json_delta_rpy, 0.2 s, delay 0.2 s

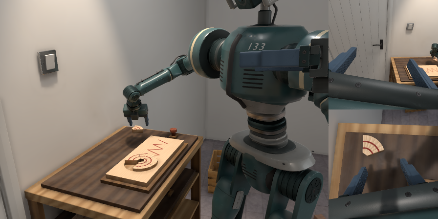R 178 -615 92, -31 -40 -86, -80 60 1, 71. L 388 306 520, 54 -84 -7, -83 -52 -21, 110. Base. Camera 728 614 591, -47 -83 -31, -86 50 -3

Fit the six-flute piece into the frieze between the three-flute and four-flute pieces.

{"right": {"position": {"x": -4.7, "y": -18.7, "z": -4.5}, "rotation": {"roll": -0.4, "pitch": -0.3, "yaw": 13.0}}}
